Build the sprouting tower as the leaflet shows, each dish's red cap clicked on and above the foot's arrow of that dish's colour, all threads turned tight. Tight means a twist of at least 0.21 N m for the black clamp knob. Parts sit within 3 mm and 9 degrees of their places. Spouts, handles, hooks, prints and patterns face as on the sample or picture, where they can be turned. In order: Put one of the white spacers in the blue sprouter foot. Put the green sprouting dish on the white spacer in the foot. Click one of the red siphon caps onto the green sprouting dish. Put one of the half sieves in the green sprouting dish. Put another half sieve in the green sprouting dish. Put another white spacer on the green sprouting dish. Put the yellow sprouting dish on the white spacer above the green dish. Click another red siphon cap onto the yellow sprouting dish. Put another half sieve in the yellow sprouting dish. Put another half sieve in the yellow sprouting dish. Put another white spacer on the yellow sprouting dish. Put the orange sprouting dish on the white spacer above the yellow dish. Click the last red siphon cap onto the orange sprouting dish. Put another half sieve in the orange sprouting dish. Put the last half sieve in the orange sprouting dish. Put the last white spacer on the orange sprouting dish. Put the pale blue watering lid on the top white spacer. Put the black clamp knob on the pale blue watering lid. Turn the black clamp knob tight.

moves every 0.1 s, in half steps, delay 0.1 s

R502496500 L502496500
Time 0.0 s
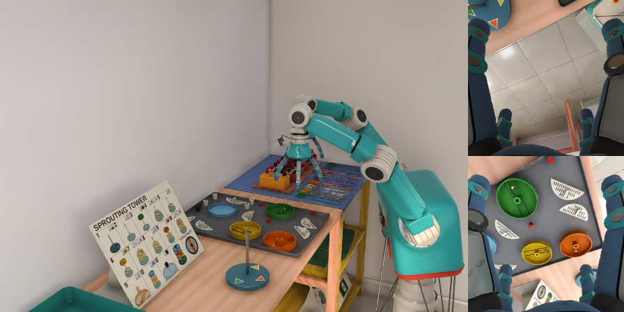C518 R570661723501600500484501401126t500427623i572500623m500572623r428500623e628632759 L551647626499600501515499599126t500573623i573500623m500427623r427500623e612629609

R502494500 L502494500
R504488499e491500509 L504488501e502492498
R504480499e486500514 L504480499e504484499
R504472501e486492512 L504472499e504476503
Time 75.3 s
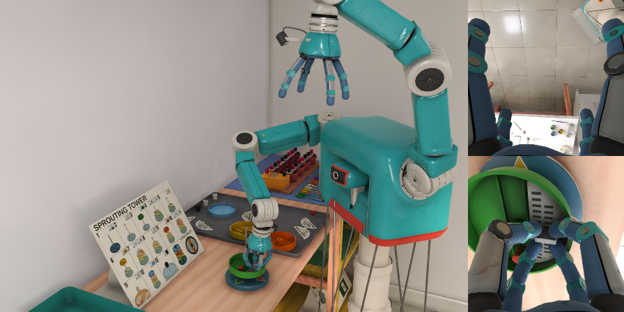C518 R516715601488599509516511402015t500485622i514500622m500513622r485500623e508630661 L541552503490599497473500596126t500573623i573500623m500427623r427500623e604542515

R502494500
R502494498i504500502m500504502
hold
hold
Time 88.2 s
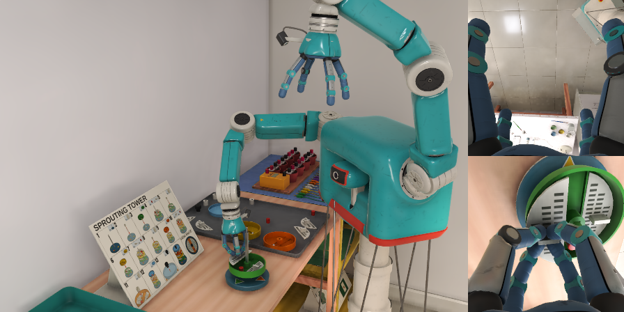C518 R500708613512599491513489401006t500491623i510500622m500511622r489500622e506616678 L541552503490599497473500596126t500573623i573500623m500427623r427500623e604542515

R502496500
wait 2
R502498500
R504502499
R507510497502498500500
R505516497
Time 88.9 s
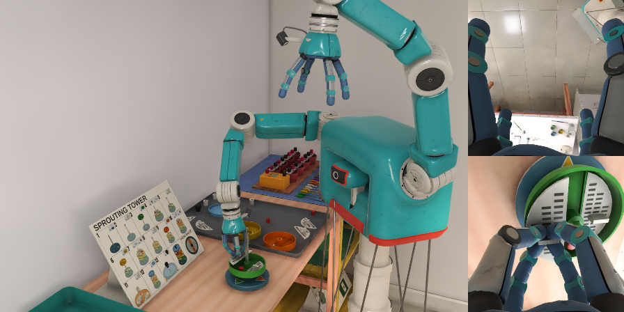C518 R500709613513599491513489402006t500491623i510500622m500511622r489500622e506616678 L541552503490599497473500596126t500573623i573500623m500427623r427500623e604542514

R502520498500500502500
R500522500
R502520502
R502512502t500506497i493500496m500492496r508500496
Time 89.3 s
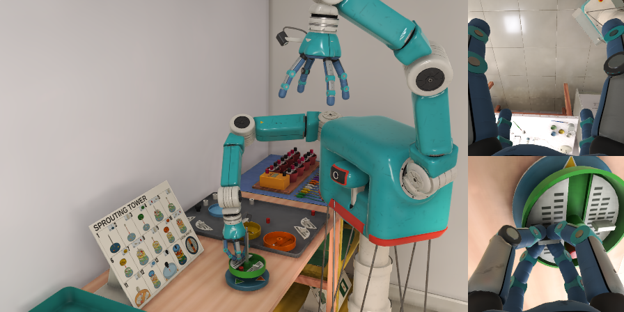C518 R501713612512599491514489402006t500491623i510500622m500511622r489500622e506619676 L541552503490599497473500596126t500573623i573500623m500427623r427500623e604542514

Rt500501500i499500500m500499500r501500500
R500498500t500498500i501500500m500501500r498500500
Rt500497500i502500500m500503500r497500500
Rt500496499i503500499m500503499r496500499
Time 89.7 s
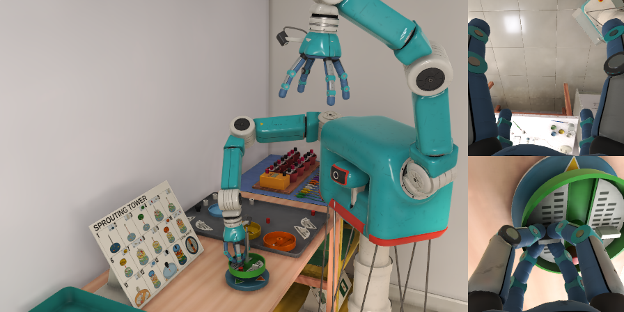C518 R501715612512599491514489402009t500490624i511500623m500512623r488500623e506621676 L541552503490599497473500596126t500573623i573500623m500427623r427500623e604542514

Rt500494499i505500499m500505499r494500500
Rt500494500i505500500m500505500r492500501
Rm500503500r491500502
Rm500501501r490500503
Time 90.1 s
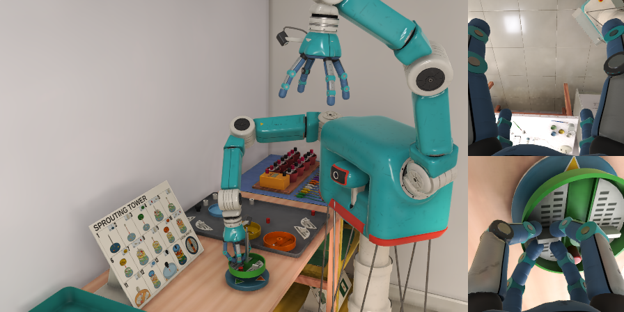C518 R501715612512599491514489402019t500484622i515500622m500516622r487500621e506621676 L541552503490599497473500596126t500573623i573500623m500427623r427500623e604542514

R500494502r490500504
Rr494500503
Rt500504499i494500498m500495498r502500500
R500498502t500509496i488500494m500489494r510500495
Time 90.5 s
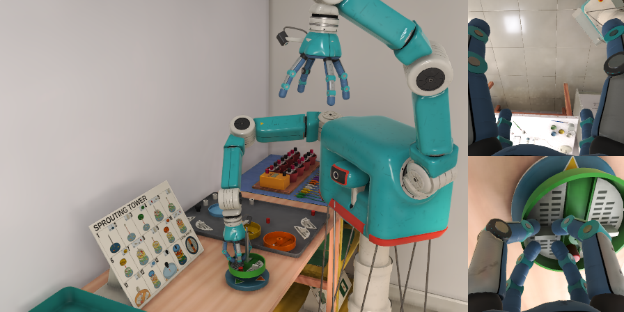C518 R501714612512599491514489402022t500482623i517500623m500517623r483500622e506620676 L541552503490599497473500596126t500573623i573500623m500427623r427500623e604542514

Rt500500501i501500500m500501500r499500501
Rt500497501i505500502m500504502
Rt500495502i508500503m500507503
Ri504500502m500503502
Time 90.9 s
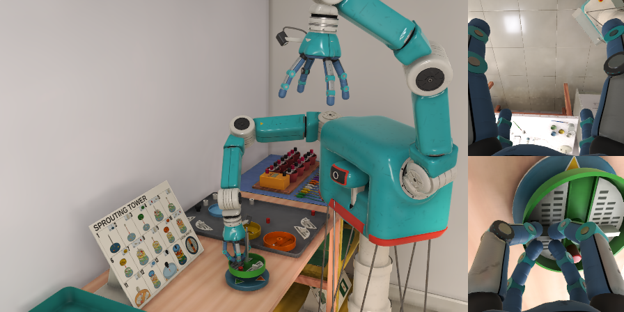C518 R501714612512599491514489402017t500485623i514500621m500514622r485500622e506620676 L541552503490599497473500596126t500573623i573500623m500427623r427500623e604542514

Ri501500501r497500502
R500490502r496500501
R497476504r496500502
R490464511t500496500i504500500m500504500r492500501
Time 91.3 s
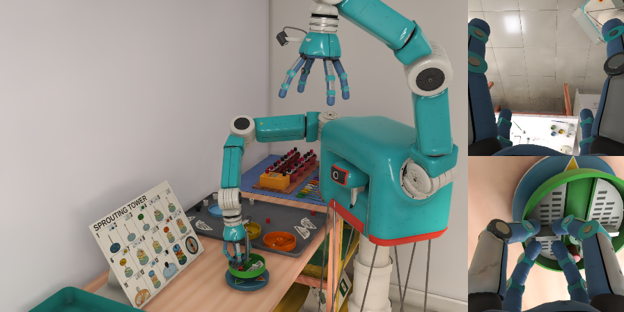C518 R501714613512599491514489402022t500482623i518500623m500518624r483500623e506620676 L541552503490599497473500596126t500573623i573500623m500427623r427500623e604542514

R480456525r495500500
R474464553502498502500r498500499
R476484581503498505500e508472556
R479500600505496507500e512476567
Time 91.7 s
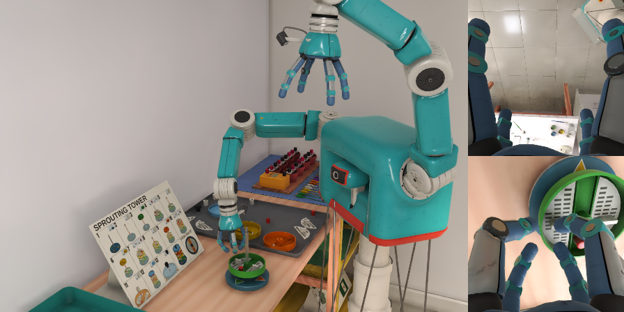C518 R496706619511599492514490402029t500479623i521500623m500521624r478500624e507615683 L541552503490599497473500596126t500573623i573500623m500427623r427500623e604542514

R479504604505496509500
R480506606505498509500
R480506606505498509500
R480506606505496509500
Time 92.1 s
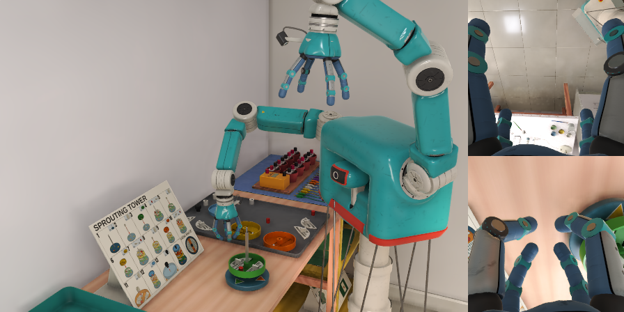C518 R491707641505600495517494402030t500479623i521500623m500522624r478500623e511611699 L541552503490599497473500596126t500573623i573500623m500427623r427500623e604542514

R480506606507496509500e528488559
R480506606507496509500e529486553
R479504604505496509500
R480506606505498509500
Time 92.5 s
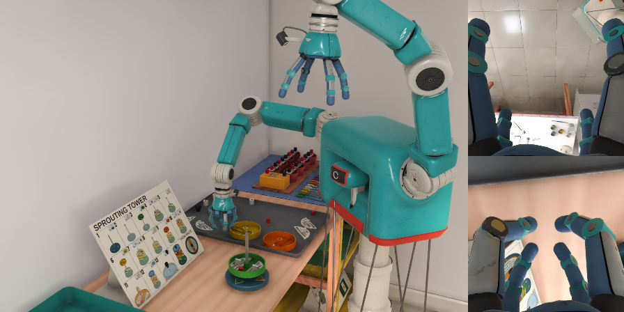C518 R487709665498600499520500402030t500479623i521500623m500522624r478500623e517608712 L541552503490599497473500596126t500573623i573500623m500427623r427500623e604541514

R478506606507498509500
R478506606507498509500
R479504604505496509500
R480506606505496509500e530494533
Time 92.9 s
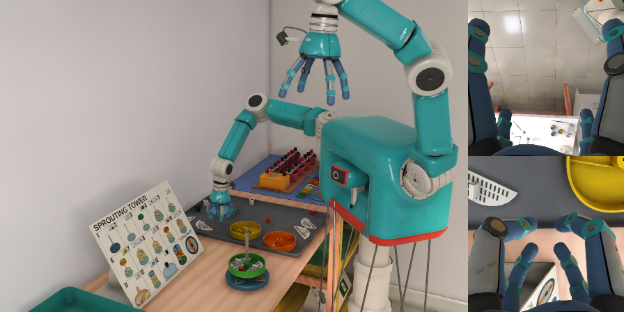C518 R482711688492600503522505403030t500479623i521500623m500522624r478500623e525608723 L541552503490599497473500596126t500573623i573500623m500427623r427500623e604542514

R480506606507498509500
R479504604507498509500
R478506606507496509500
R479506604505496509500
